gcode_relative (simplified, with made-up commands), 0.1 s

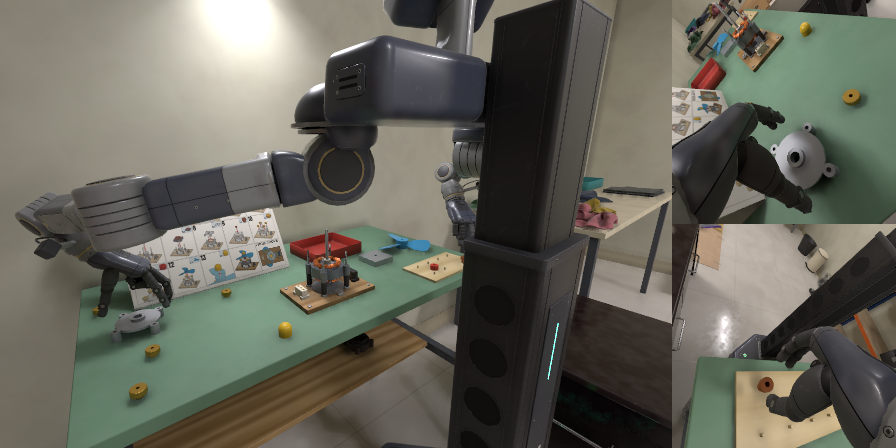R 192 -368 67, -3 2 -100, -86 50 3, 45, tips 15 17 124, 24 77 126, 7 77 126, -10 41 66, -22 39 59. L 435 484 53, 1 0 -100, 26 96 1, 96, tips 15 12 123, 24 -106 124, 6 -106 126, -10 -40 66, -21 -39 59. Base. Camera -312 503 388, 78 -58 -26, -60 -80 -2

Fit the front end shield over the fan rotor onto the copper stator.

T1 G91 G1 X0.0 Y0.0 Z0.0 A0.0 B0.0 C0.0 S44.7
T2 G91 G1 X0.6 Y-0.1 Z-7.5
